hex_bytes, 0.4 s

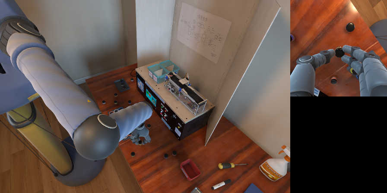R -25 997 565, 1 100 0, -96 1 27, 18, tips 0 -21 176, 15 20 178, -15 19 178. Base. Camera 1077, 0 71 71, 100 -1 0

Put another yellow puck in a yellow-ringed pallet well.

517BCB806800800800FB1800800800800800800800800800800800800
